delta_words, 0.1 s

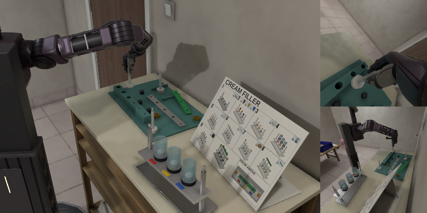R -152 698 1475, 0 100 0, -72 0 69, 5, tips 13 30 104, 21 48 106, 5 46 105, -8 35 51, -18 34 46. Base. Camera 862, 0 52 85, 100 1 0

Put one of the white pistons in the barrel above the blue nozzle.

R left 31 up 45 near 25 ccw 10 close 5t502506498i499495498m500498499r500500499l500500499 B500500500
